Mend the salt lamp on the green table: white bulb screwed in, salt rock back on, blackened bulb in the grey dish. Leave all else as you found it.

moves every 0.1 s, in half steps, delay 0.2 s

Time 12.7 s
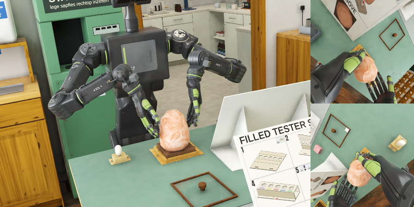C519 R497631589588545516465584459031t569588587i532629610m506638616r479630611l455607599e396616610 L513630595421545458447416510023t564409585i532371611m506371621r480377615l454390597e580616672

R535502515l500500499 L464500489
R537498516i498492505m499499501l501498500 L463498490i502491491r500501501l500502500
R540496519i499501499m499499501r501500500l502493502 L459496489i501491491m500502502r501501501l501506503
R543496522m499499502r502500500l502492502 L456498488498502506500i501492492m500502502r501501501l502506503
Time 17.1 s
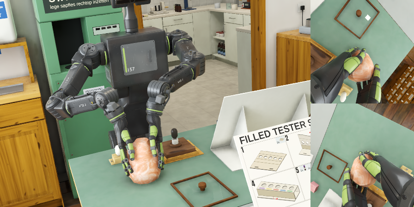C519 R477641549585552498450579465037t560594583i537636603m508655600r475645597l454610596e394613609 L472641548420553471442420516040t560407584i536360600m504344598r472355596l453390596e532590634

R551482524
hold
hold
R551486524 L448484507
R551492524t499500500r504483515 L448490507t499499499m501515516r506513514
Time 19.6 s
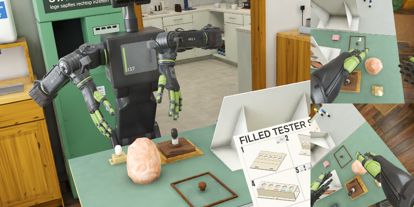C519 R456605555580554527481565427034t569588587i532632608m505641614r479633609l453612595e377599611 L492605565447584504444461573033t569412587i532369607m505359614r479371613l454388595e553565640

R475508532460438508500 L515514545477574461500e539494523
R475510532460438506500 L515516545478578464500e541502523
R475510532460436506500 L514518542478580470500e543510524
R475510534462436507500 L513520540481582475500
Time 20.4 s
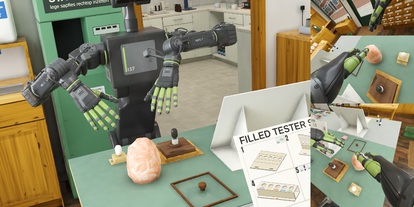C519 R443611568535584543557517420034t569588587i532632608m505641614r479633609l453612595e368601619 L500614581498600502545499589033t569412587i532369607m505359614r479371613l454388595e571569650

R474510536460438506500 L513522525496588499500
R473510538460438506500 L511522524498588499500
R473510538462440507500 L512522523500584500500e479536481
R474510536464442508500 L512522523500582500500e473528479
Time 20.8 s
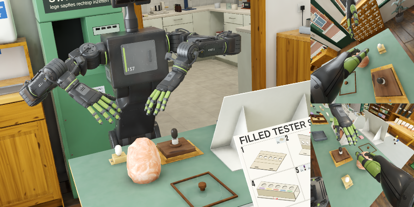C519 R437614576513595527587502451034t569588587i532632608m505641614r479633609l453612595e364601623 L502620587500600500590500543033t569412587i532369607m505359614r479371613l454388595e573579651

R478508531468450507500 L508518521498572499500e471522478
R481506528475458505500e485492514 L507514517498560499500e472514476
R485504522482468503500 L508510513500546500500
R491502516487478502500 L505506510500532500500
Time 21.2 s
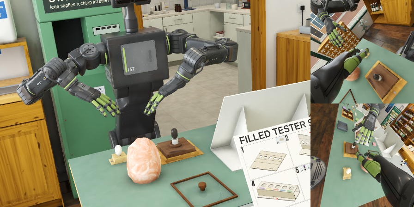C519 R431617581502600506599499488034t569588587i532632608m505641614r479633609l453612595e359600627 L504624591500600500600500491033t569412587i532369607m505359614r479371613l454388595e568584647

R497502510491486501500 L504506508501518498500
hold
hold
L501498504500500500500
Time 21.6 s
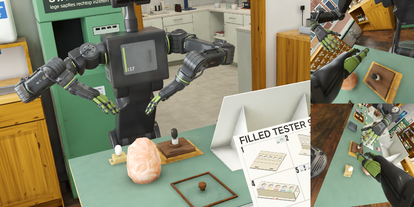C519 R430617583500600500600500499034t569588587i532632608m505641614r479633609l453612595e358599629 L505625592500600500597500475033t569412587i532369607m505359614r479371613l454388595e565585645

hold
R501498504
R502496507 L503496505
L502496507
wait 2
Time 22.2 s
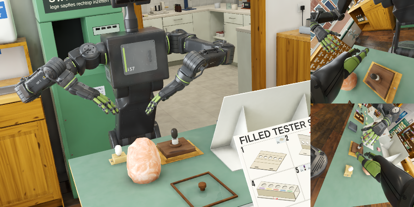C519 R430617583500600500600500499034t569588587i532632608m505641614r479633609l453612595e358599629 L505625592500600500597500475033t569412587i532369607m505359614r479371613l454388595e566585646

Lr500495496
Lt502504502i500501502
Lt506522513i497507507m501506503r501505503l500502502
Lt495554531i494516512m501515508r505550511l505522510
Lt464580535i493519512m501526510r510585487l519560501
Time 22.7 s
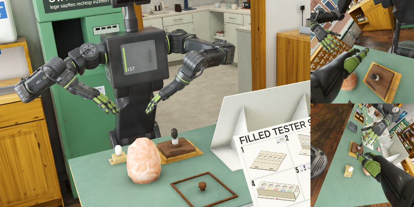C519 R430617583500600500600500499034t569588587i532632608m505641614r479633609l453612595e358599629 L505625592500600500597500475035t570414588i532369608m505359614r479368611l454388595e566585646

L501498503t444577522i495518510m500525508r510577450l524567472
Lt453548507m500517504r502539445l515546458
Lt475524497i499506503m500509501r500507470l508513465
Lt491509498r501501493l504500486
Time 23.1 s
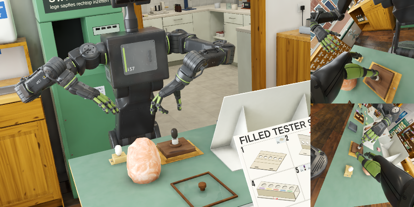C519 R430617583500600500600500499034t569588587i532632608m505641614r479633609l453612595e358599629 L505625592500600500597500475094t531498626i525390623m506388625r489459585l473458584e565585646

Lr500499497l502500495
Rt502497502i500498501m500499500 Ll501500498
Rt507479514i497492507m500494504r501488507l501497502 Lr500500498
Rt495447531i494484512m501486508r505449512l507475511 Lr500500499
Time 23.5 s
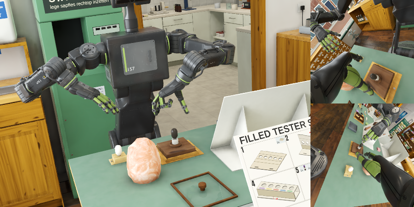C519 R430617583500600500600500499034t569588587i532632608m505641614r479633609l453612595e358599629 L505625592500600500597500475096t516513623i524395625m506393626r490460568l479461560e565585646

Rt463420535i493481512m501474510r510415486l518442502
Rt444423522i495481510m501475508r510425456l523435474
Rt457451506m500484503r507462448l515456456
Rt474476497m500491500l510486465
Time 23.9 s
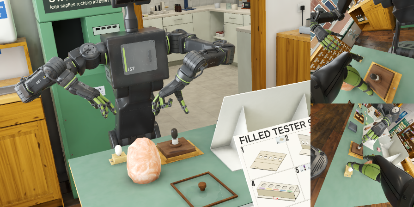C519 R430617583500600500600500499078t553524623i526614621m506620624r486560611l467568603e358599629 L505625592500600500597500475096t515512623i524395625m506393626r490460566l479461559e565585646

Ri499498501l504498487
Rr500500497l501500495 Lt500496502i500502501m500501500
Rm500499500 L501506503t500484502i500512501m500512500
Rr500500499l500500498 L503518503
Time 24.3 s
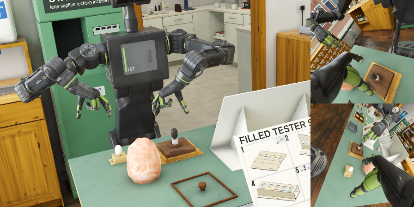C519 R430617583500600500600500499096t516488623i524606624m506607625r490540567l479539562e358599629 L505625592500600500597500475096t515512623i524395625m506393626r490460566l479461559e565585646

L506532502i500510499m500511499
L506540502i500509499m500511500
L506546502i500511500m500512500
L506552502t499499498i500507500m500512500
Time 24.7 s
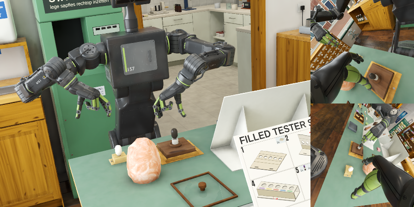C519 R430617583500600500600500499096t516488623i524605624m506606625r490540566l479539560e358599629 L505630592500600501597500475073t516496627i524409625m506407625r490460566l479461559e565588646

L506548502t499492499i500507500m500512500e497518501
L504540501t500490500i500506500m500506500
L504528501t500489500i500510500m500505500
L501520503t500489500i500505500m500505500
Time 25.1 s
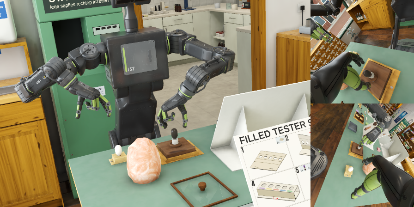C519 R430617583500600500600500499096t516488623i524605624m506606625r490540566l479539560e358599629 L506641592500600501597500475055t515491624i524420625m506422625r490460566l479461559e565593647

L501510503t500496500i500505500m500505500
Lt500496500
Lt500499500i500501500m500501500
Lt500492499i500503500m500504499r500500499l500500499
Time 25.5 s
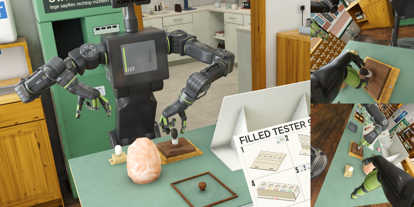C519 R430617583500600500600500499096t516488623i524605624m506606625r490540566l479539560e358599629 L506645592500600501597500475039t515481625i524427625m506428625r490460566l479461559e565595647

Lt500494500i500506500m500506500r500500499l500499500
Lt500492500i500507500m500506500r500499500l500500501
Lt501486496i499507498m500506498r500500499l500500499
Lt502474491i498512496m500512495r500500497l501500497
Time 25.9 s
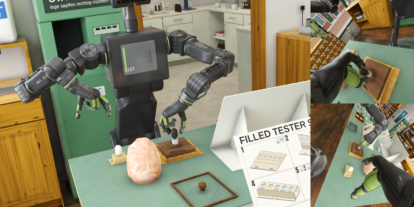C519 R430617583500600500600500499096t516488623i524605624m506606625r490540566l479539560e358599629 L506645592500600500597500475028t515475624i524432625m506432625r490460566l479461559e565595647

Lt503471487i498514495m499515493r500500497
Lt502478492i499510497m500512495r500500497l501499497
Lt502477491i499512496m500514494r500500497
Lt503476490i498513496m500515494l500500498
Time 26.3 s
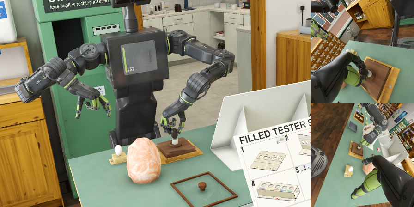C519 R430617583500600500600500499096t516488623i524605624m506606625r490540566l479539560e358599629 L507645592500600501597500475017t515467623i523437624m506434624r490460563l479461557e565595647

Lt503475490r500500497l500500498
hold
Li498512496r500499497l500499498
hold
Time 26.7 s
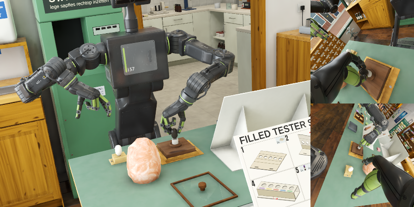C519 R430617583500600500600500499096t516488623i524605624m506606625r490540566l479539560e358599629 L506645592500600501597500475017t515468623i524437624m506434624r490460559l479460554e565595647

Lt502480492i498509497m500512495r500499498l500499498
L502496501t502481493m500512496r500499498
Li499508497l500499499
Lt501483494i499508498m499511496r500499499
hold
Lr499498500
